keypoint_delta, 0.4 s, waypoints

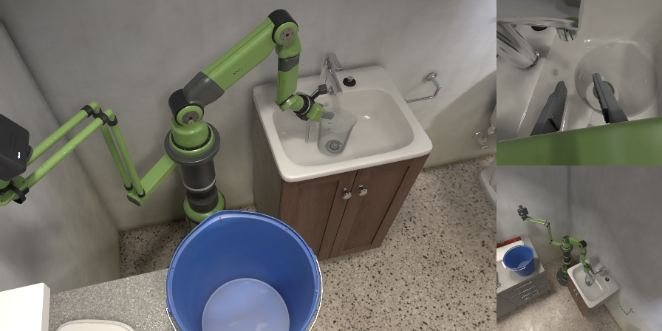R 259 1067 1030, 66 64 40, 56 -6 -82, 46. Camera 1906, -1 80 60, 100 1 0

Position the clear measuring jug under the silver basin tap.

R513513508
